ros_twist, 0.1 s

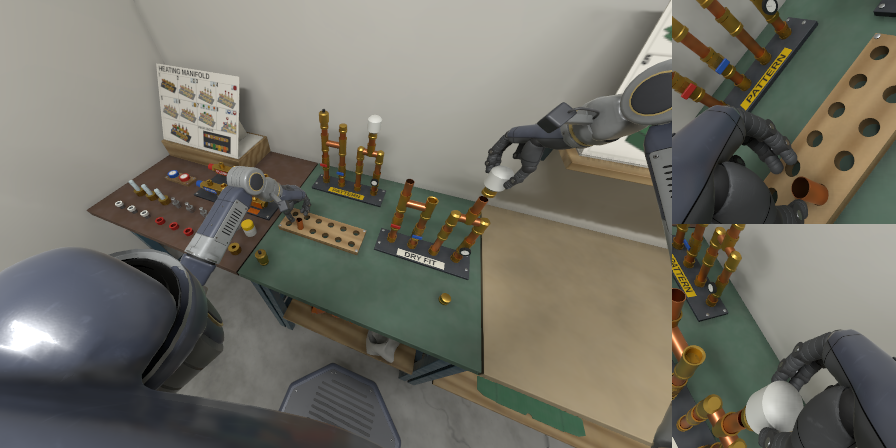R 593 -157 1141, 1 0 -100, 87 50 1, 36, tips 15 21 124, 24 72 125, 6 72 125, -10 43 56, -22 42 51. L 518 330 885, 0 0 -100, -92 38 0, 31, tips 15 -24 124, 24 -70 125, 6 -70 125, -10 -40 66, -22 -39 60. Base. Head 22 51. Camera 105 29 1446, 59 24 -78, 37 -93 0

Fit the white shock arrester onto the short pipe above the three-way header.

right_twist: {linear: {x: 0.000, y: 0.000, z: 0.000}, angular: {x: 0.00, y: 0.00, z: 0.00}}
right_gripper: {position: 0.021}
right_thumb: {thumb_x: 0.010, thumb_y: 0.001, thumb_z: -0.001}
right_index: {index_x: -0.010, index_y: -0.002, index_z: -0.001}
right_middle: {middle_x: 0.000, middle_y: 0.000, middle_z: 0.000}
right_ring: {ring_x: 0.000, ring_y: 0.000, ring_z: 0.000}
right_little: {little_x: 0.000, little_y: 0.000, little_z: 0.000}
left_twist: {linear: {x: 0.000, y: 0.000, z: 0.000}, angular: {x: 0.00, y: 0.00, z: 0.00}}
left_gripper: {position: 0.031}
left_thumb: {thumb_x: 0.000, thumb_y: 0.000, thumb_z: 0.000}
left_index: {index_x: 0.000, index_y: 0.000, index_z: 0.000}
left_middle: {middle_x: 0.000, middle_y: 0.000, middle_z: 0.000}
left_ring: {ring_x: 0.000, ring_y: 0.000, ring_z: 0.000}
left_little: {little_x: 0.000, little_y: 0.000, little_z: 0.000}
cmd_vel: {linear: {x: 0.000, y: 0.000}, angular: {z: 0.00}}
head: {pan: 0.00, tilt: 0.00}
